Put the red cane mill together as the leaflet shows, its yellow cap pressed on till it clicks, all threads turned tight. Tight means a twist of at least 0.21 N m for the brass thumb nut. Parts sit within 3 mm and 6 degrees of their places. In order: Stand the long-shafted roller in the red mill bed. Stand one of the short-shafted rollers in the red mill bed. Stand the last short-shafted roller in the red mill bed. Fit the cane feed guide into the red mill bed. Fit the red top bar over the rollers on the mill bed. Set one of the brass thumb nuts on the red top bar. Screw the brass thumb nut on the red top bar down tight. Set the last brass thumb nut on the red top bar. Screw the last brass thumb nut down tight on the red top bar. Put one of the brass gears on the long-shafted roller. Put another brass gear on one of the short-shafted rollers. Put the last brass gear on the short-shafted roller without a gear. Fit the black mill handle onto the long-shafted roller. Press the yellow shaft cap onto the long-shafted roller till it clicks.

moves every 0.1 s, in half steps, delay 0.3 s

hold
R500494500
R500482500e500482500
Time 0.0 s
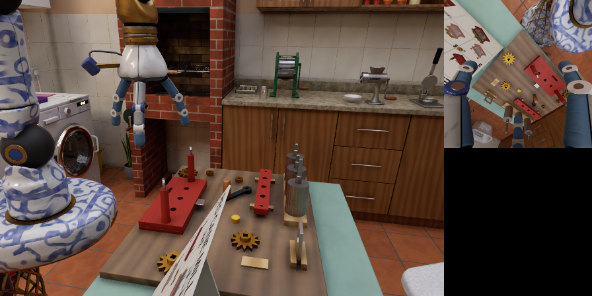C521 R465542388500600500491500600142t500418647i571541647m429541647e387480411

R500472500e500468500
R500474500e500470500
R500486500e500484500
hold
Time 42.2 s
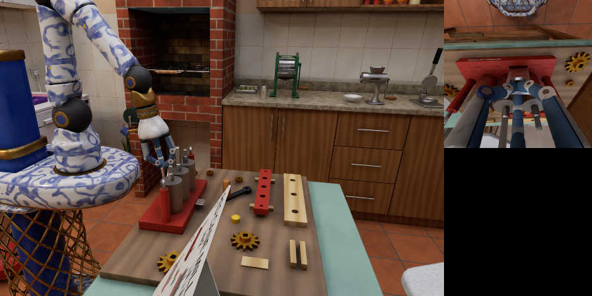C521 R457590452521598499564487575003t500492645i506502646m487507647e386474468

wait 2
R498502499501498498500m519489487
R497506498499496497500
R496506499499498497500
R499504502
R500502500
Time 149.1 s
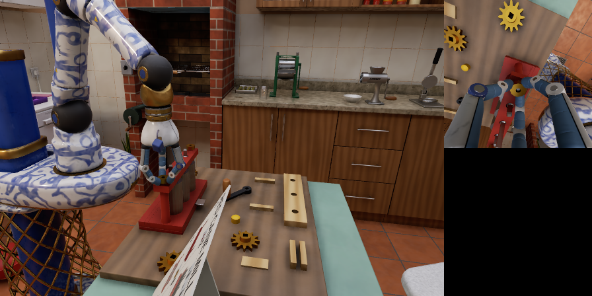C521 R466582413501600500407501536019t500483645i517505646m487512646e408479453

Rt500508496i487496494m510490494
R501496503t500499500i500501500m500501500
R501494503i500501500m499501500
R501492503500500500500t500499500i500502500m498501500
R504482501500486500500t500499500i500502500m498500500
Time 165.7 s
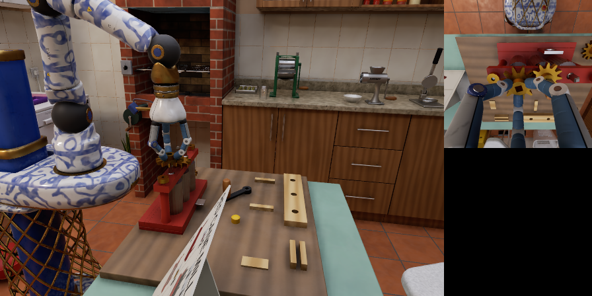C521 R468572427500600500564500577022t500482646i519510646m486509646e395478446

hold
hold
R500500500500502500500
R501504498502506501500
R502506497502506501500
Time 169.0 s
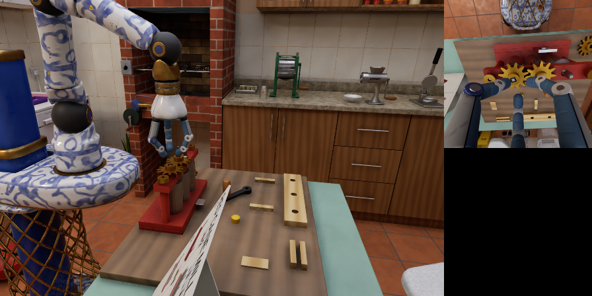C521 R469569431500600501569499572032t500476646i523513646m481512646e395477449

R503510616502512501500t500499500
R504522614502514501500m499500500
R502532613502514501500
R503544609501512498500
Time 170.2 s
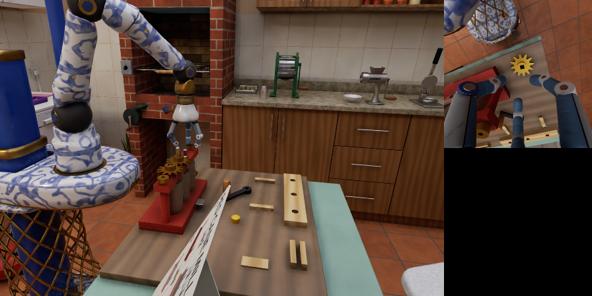C521 R469593494500600499588501548047t500469646i528515647m473516646e415481455

R500516500
R500504500
hold
hold
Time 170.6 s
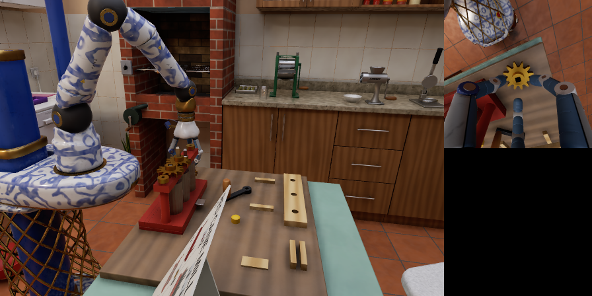C521 R469606497500600500590500544047t500469646i528515647m473516646e427486456

hold
R500512500t500505500i495498500m504498500
R500524500
R500532500t500505500i495497500m504498500
R498532499t500505500i495497500m504498500
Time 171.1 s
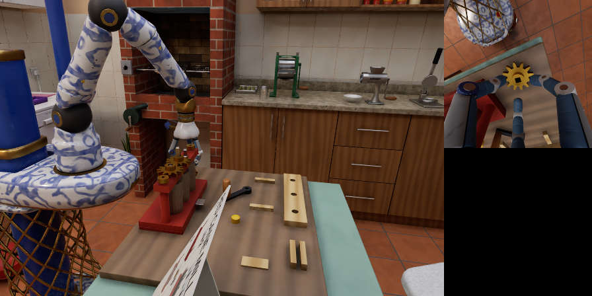C521 R469606497500600500590500544047t500469646i528515647m473516646e427486456

R497522501t500505500i495497500m504498500
R500512500t500505500i495497500m504497500
R500504500t500505500i495497500m504497500
Rt500505500i495497500m504497500
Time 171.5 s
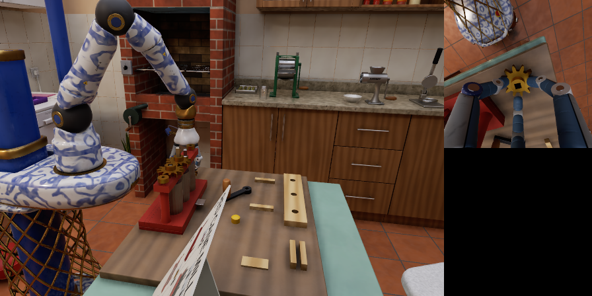C521 R469612497500600500590500544036t500475646i522513647m477514646e432489457

Rt500499500i495497500m504498500
Rt500503498i496497498m504498498
Rt500510496i489494494m511494494
Rt500516493i483491490m518490490
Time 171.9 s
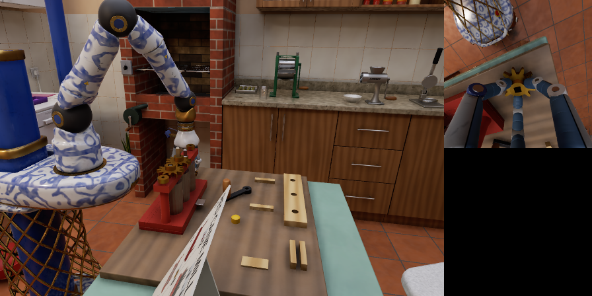C521 R469614497500600500590500544026t500480647i517510647m481511647e432490457

Rt500516492i482490489m519489489
R500500500t500510495i488493493m513492493
R500496500t500510496
R500478500
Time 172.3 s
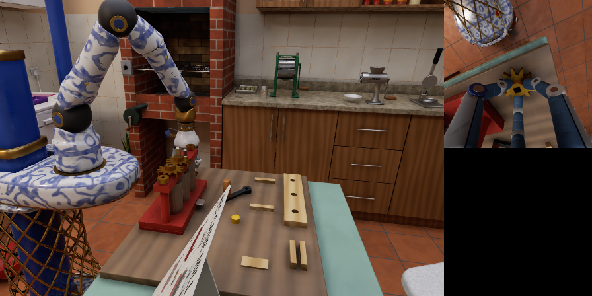C521 R469614497500600500590500544022t500481646i515509646m482511646e433490457

R500454500i488493494e472484488
R500424500500496500500
R501398496500490500500t500511495i487493493m513491493
R502386487500484500500t500513494i485492492m515489492
R503386475501480503500t500514493i483491490m517488490
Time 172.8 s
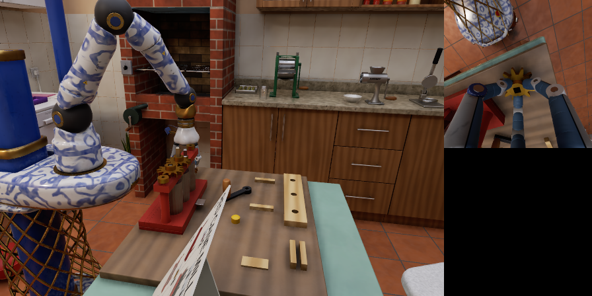C521 R469609497500600500590500544022t500480646i515509646m482510646e429488456

R506392456501478503500t500515493i483490490m518488490e419472508
R506402439500478500500e423478517
R508420418500478500500
R509440402499478502500
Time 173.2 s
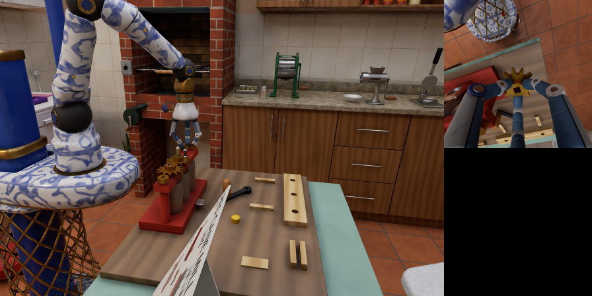C521 R469586494500600500584500554022t500481646i515509646m482510646e412479456

R512466391499478502500
R510488390499478502500
R507510415500482500500
R506524446498488499500
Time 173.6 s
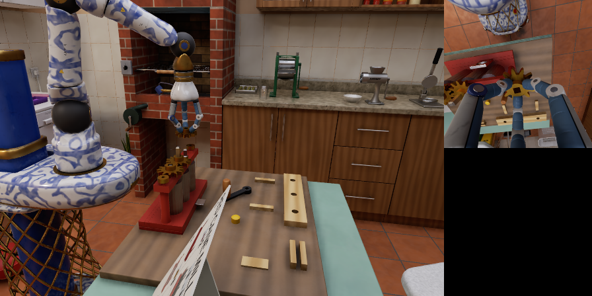C521 R471568477500600500574500567022t500481646i515508646m482510646e398476460

R503524475
R500516493
R500508500
R500504500
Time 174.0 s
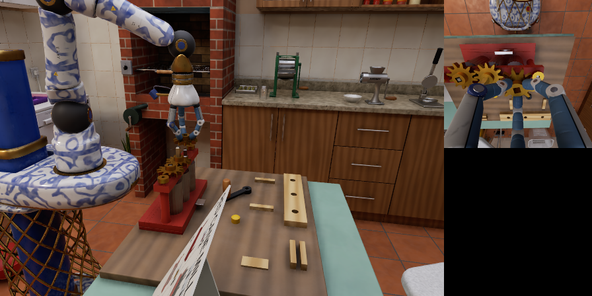C521 R473570459500600500564500576022t500481646i515508646m482510646e398477451

hold
R500500500
hold
Ri484491491m518487489
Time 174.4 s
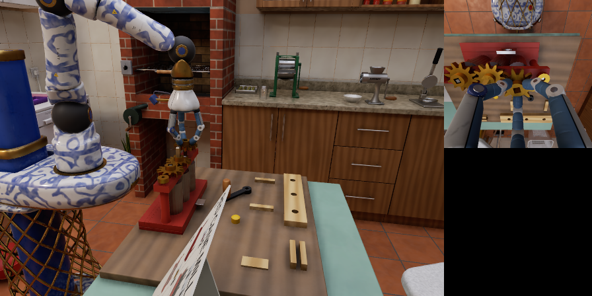C521 R473572458500600500564500577022t500481646i515508646m482510646e399478449

hold
hold
R499500502500498500500
R498502503498496499500
R498504503497496498500
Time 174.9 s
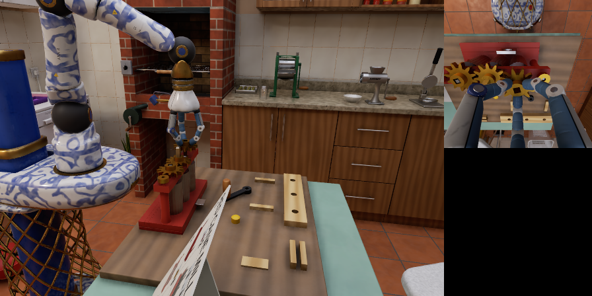C521 R473573458500600500564500577022t500481646i515509646m482510646e399478449

R499506502
R498508499
R498510499
R499510502
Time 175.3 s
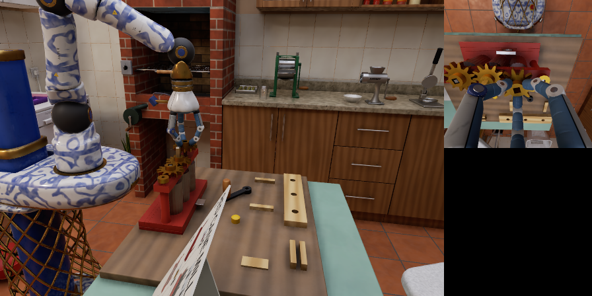C521 R473573458501600498563501578022t500481646i514509646m482510646e399478450

R502510501
R501508498
R500508500
R499510502
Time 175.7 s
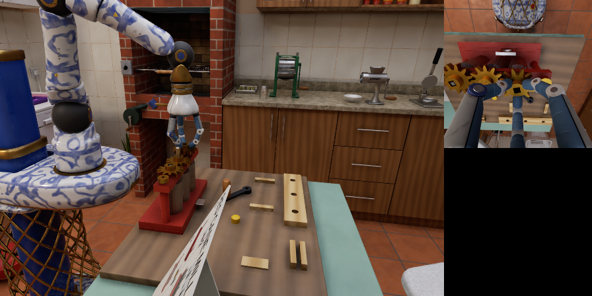C521 R473576458501600498562501578022t500481646i514509646m482510646e399478449

R500510500
R500508500
R500508500
hold
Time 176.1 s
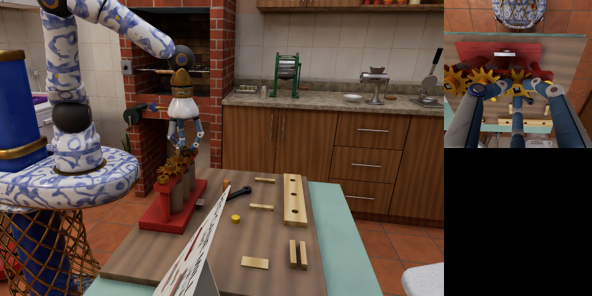C521 R473578458501600498562501578022t500481646i514509646m482510646e401479448

R500498500
hold
hold
hold
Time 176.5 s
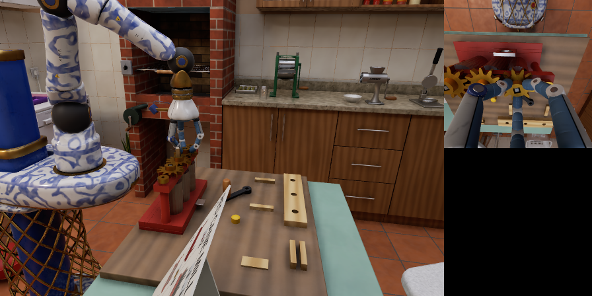C521 R473579458501600498562501578022t500481646i514509646m482510646e401479447

Rt499515493i485491492
hold
Rt499509496i491494495m511492494
Rt500502499i498499499m502499499
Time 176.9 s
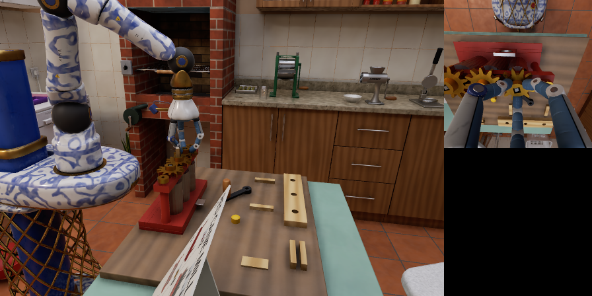C521 R473579458501600498562501578022t500481646i514509646m482510646e401479447

R499496497t500499500i501500500m499500500
R499494497t500499500i501501500m499501500
R503488499500498500500t500498500i501501500m499500500
R511474502500492500500t500498500i502501500m498501500
R527468504502484501500t500493500i508504500m494503500
R555482509502476501500t500490500i511506500m491506500
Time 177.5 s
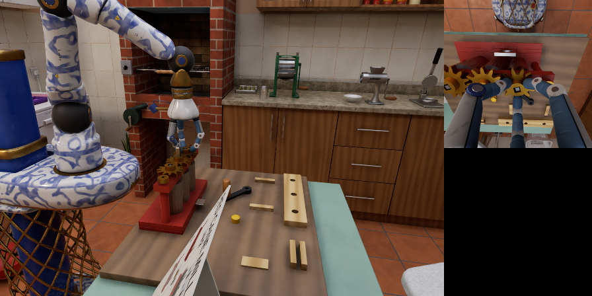C521 R473578458501600498562501578026t500479647i516510646m480511647e401479448

R581504512500470500500t500491500i510506500m494504500
R595524514500464500500
R596540515500462500500m499501500
R595550514500462500500
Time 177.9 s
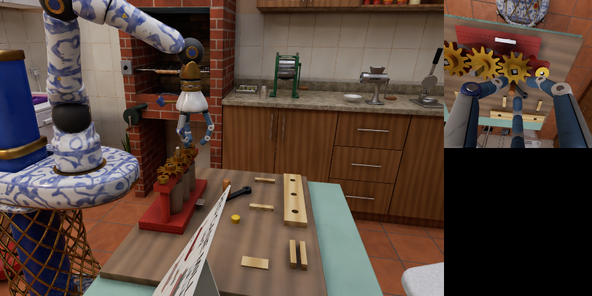C521 R482574459501600499551500586042t500470647i524514646m473515647e405481443

R592558515500460500500
R586562516501460498500
R580568514501462498500e580578497
R571574510499462497500e570578500
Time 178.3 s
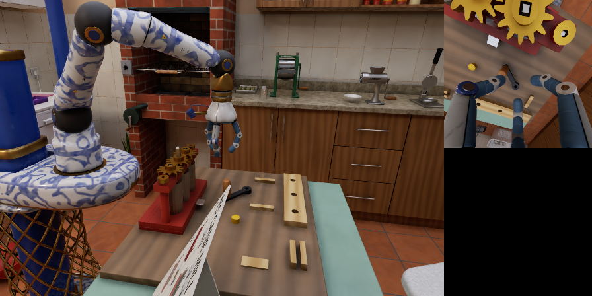C521 R502583463499600500524500597049t500467647i528517646m472516647e428495435

R558574508499466497500
R533564505499476497500
R513546502501486496500
R503524499
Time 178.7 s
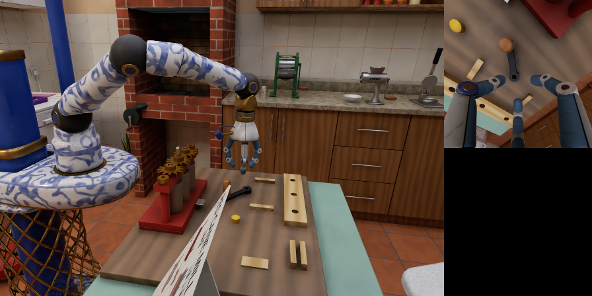C521 R519598465499600500495500600050t500467647i528517646m472516647e446512434

R500510500
R500502500500500500500
hold
hold
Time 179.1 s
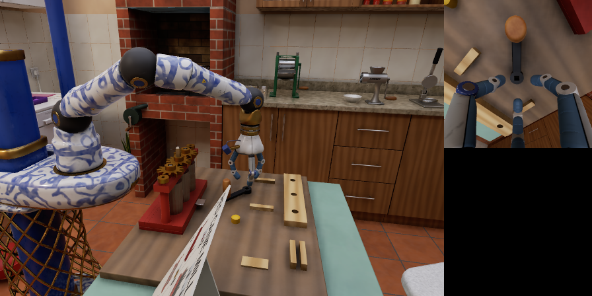C521 R522607466500600500486500599050t500467647i528517646m472516647e451519434

R499514497t500502500i499499500m502499500
R499530497t500505500i496498500m505498500
R499538497500498500500
R499536497t500505500i496498500m505497500
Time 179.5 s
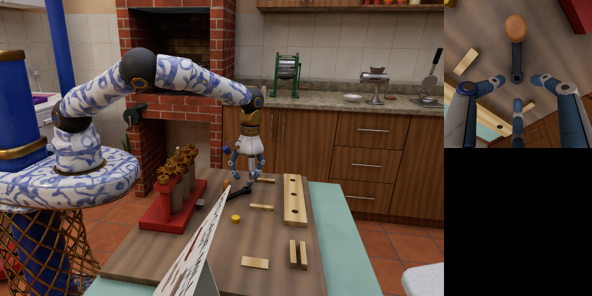C521 R522607466500600500486500599050t500467647i528517646m472516647e451519434

R499526497t500505500i496497500m504497500
R500514500t500505500i496497500m504497500
R500506500t500505500i496497500m505497500
Rt500505500i496498500m505498500
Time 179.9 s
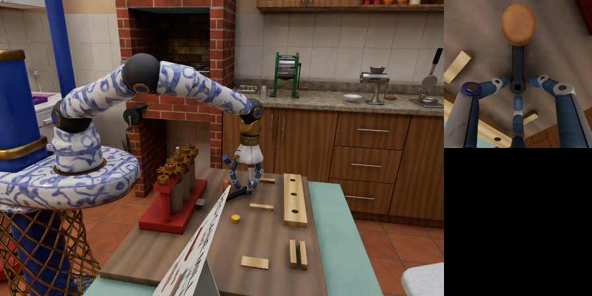C521 R522615465500600500485500599039t500473647i524514646m477514647e453523434

Rt500505500i496498500m505498500
Rt500505500i496498500m505497500
Rt500501499i499499499m502499499
Rt500509496i489493494m511493494
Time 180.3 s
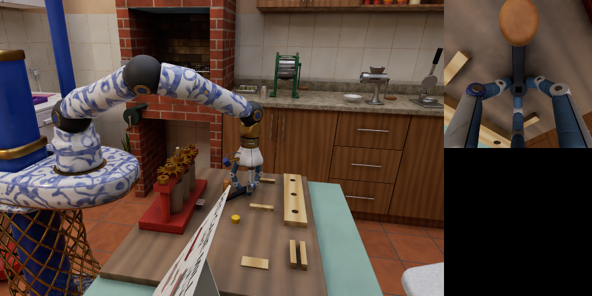C521 R522616465500600500485500599028t500479647i520512647m482511647e453523434

Rt500517491i479488488m521488487
Rt500522488i474485483m526485482
Rm525485483
R500486500500502500500t500520489i475485484
R500462500500506500500
R494432498500514500500m524486484e482470498
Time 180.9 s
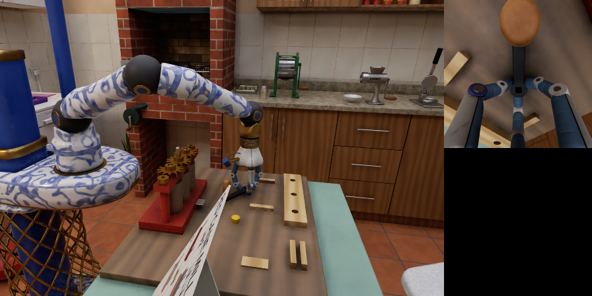C521 R522616465500600500485500599023t500481646i518511646m484510646e453523434

R487404494501524503500
R475392487501530503500
R461394483499532504500
R445400477499534504500
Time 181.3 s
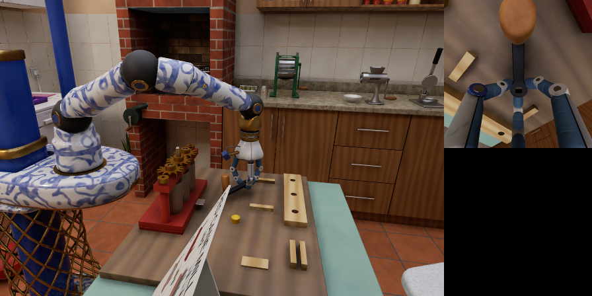C521 R522609465500600500491500600023t500481646i518510646m484509645e451520434

R436408470499534504500
R426418466499534504500
R417428462499534504500e416440495
R409438459501532506500
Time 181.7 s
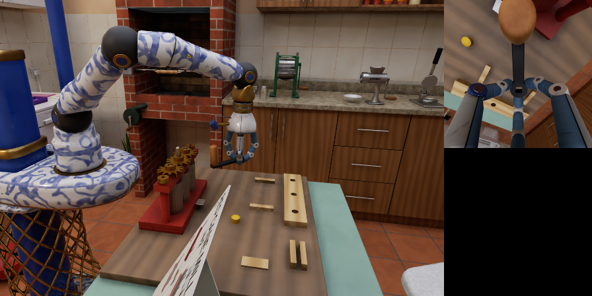C521 R514586461499600501515500599023t500481646i518510646m484510645e440505434

R404448456501532506500
R401460456498534506500
R400470455498532506500
R414486463499528504500
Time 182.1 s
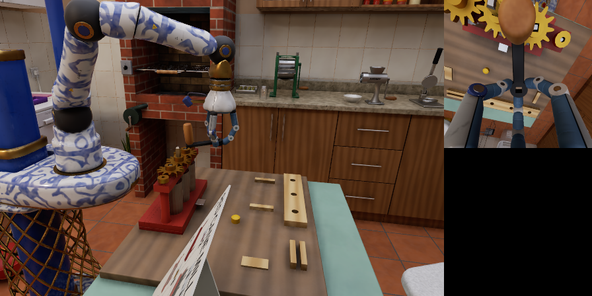C521 R496570453497600501539500592023t500481646i518510646m484510645e420491433

R439504472499520504500i474486484m523486485
R465514483499512504500
R486514493
R496510499
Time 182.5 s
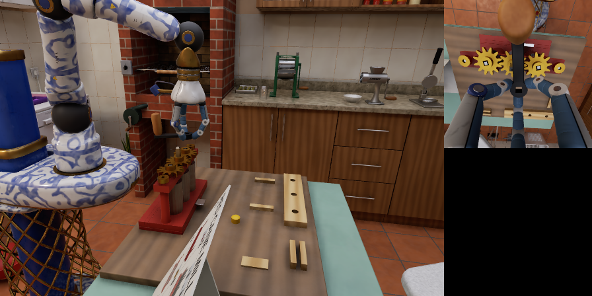C521 R475564444496600501560502580023t500481646i519510646m484510645e400480443

R500506500
R500504500
hold
hold
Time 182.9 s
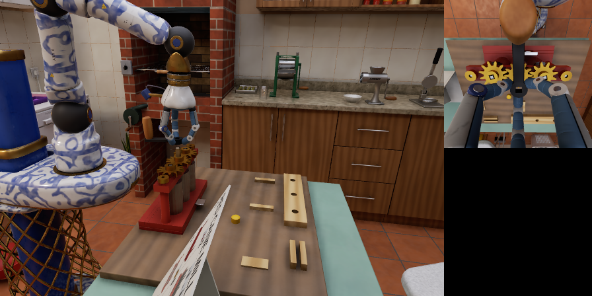C521 R471567442494600501564503577023t500481646i518511646m484509645e397478446

hold
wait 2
R500500500500502507500
R501502498499504516500
R504506498499502516500
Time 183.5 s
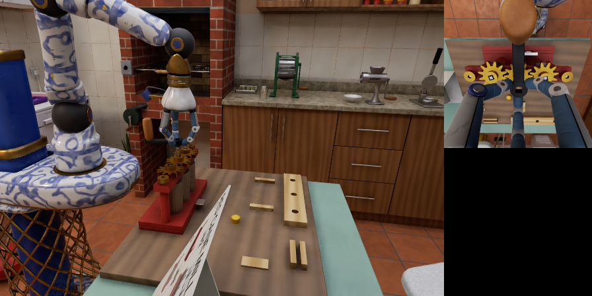C521 R471568442494600501564503577023t500481646i518511646m484509645e398479445

R502508501
R499510502
R497510501
R498510499
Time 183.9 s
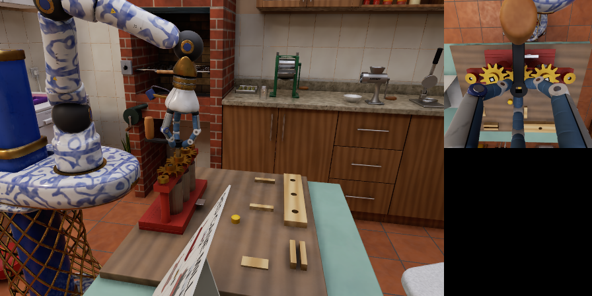C521 R471569442485599500564509576023t500481646i518511646m484509645e402481441

R498510499
R500510500
R500510500
R500510500
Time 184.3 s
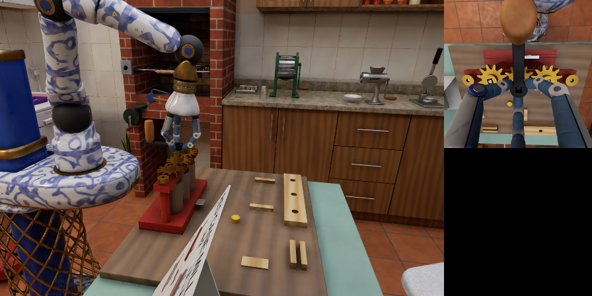C521 R471571442485599500564509576023t500482646i518511646m484510645e403482440

R500510500m523486486
R498510499
R498510499
R500510500
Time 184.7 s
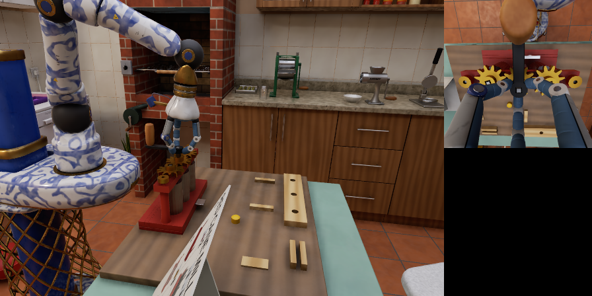C521 R471574442485599500564509576023t500481646i518511646m484510645e404482439

R500510500
R498506499
hold
R500502500
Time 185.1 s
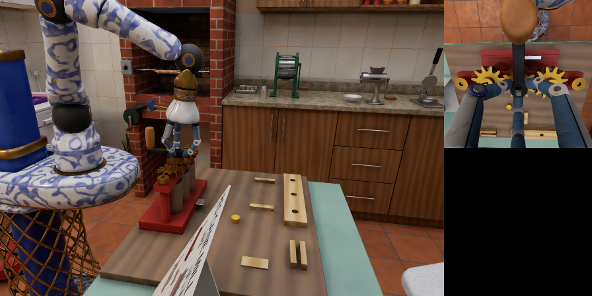C521 R471576442485599500564509576023t500481646i518511646m484510645e405483438

hold
Ri475486485m521486487
Rt500510496i487493494m511493495
Rt500499500i500500501m501500500
R500498500i501500500m499500500
R498496499t500499500i501501500m499501500
R502484497t500499499i501501499m499501499e498502496
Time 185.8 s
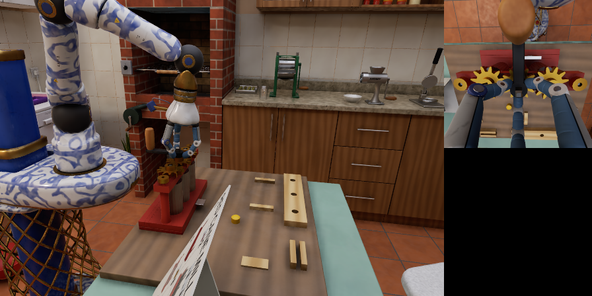C521 R471577442486599500564509576023t500481646i518511646m484509645e405483438

R511468495t500497499i502501499m498501499
R532468485499500497500t500492500i506504500m493504501
R561480474499500494500
R581504463500500493500i503502501m494503501
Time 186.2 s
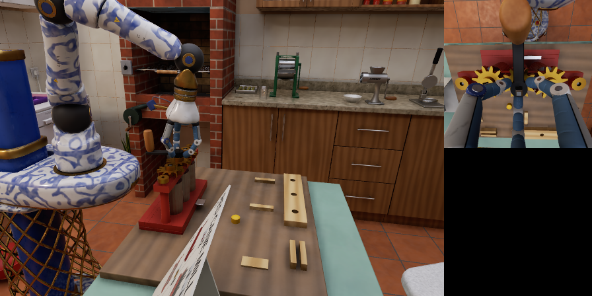C521 R471575442485599500564509576028t500479646i521512646m482511646e405483438

R589526459500500493500t500498500
R588544461500500493500
R584558463498498492500
R577568466500498490500e559560468
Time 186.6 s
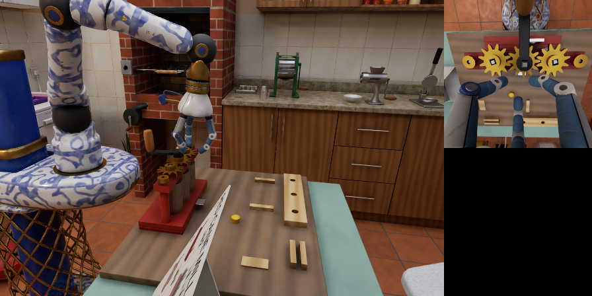C521 R483571436488599500565507576042t500471646i526515646m476514646e412488432

R569578467500500490500e552562470
R555586473498500492500e546558476
R544592482498498492500
R527584489498500492500
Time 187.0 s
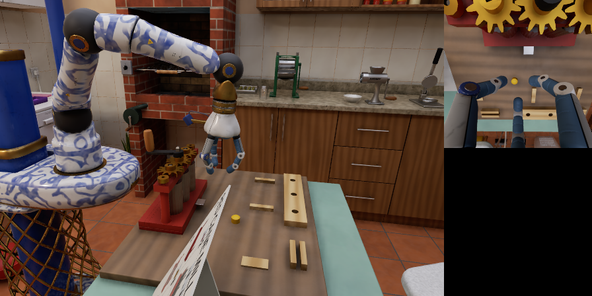C521 R501583429493600501564504577043t500471646i526515647m474515646e427501424

R512568494498500492500
R503542499
R500520500
R500508500
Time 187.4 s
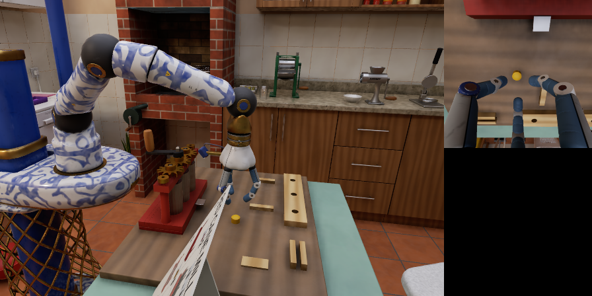C521 R511602424498600501564501577043t500471646i526515647m474515646e436513420

hold
hold
R500500500i499499500
R500510500t500504501i495497500m504498501
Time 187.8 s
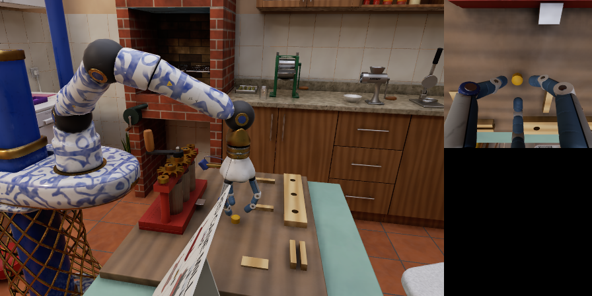C521 R512608424500600500564500577043t500471646i526515647m474515646e437514419

R499524497
R499530497t500505500i495497500m504497500
R501530498t500506500i495497500m505497500
R500522500t500506500i495497500m505497500
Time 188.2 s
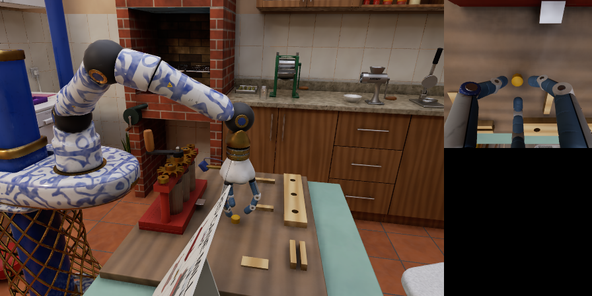C521 R512610424500600500564500577039t500472647i523513647m476514647e437515419

R498514499t500505500i495497500m505497500
Rt500506500i495497500m505497500
R500500500t500506500i495497500m505497500
Rt500501499i498499499m502499499
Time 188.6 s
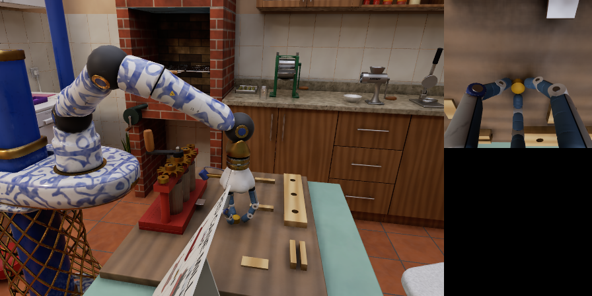C521 R512615423500600500564500577026t500479647i518510647m481511647e438518418

Rt500507496i490494494m510494494
Rt500513493i483490489m518490489
Rt500518491i478487486m522487486
R500496500i480488487m521488487
